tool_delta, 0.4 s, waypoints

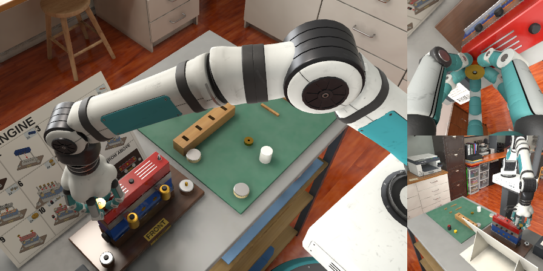R -216 764 425, 0 100 0, 72 0 -69, 23, tips 0 -19 146, 18 -6 146, 12 15 146, -11 16 147, -19 -7 146. Base. Camera 951, 1 78 63, 100 -1 0

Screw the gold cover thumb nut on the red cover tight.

R500500499500500597485t500503498i495502497m495495497r503494497l506502497 B500500500
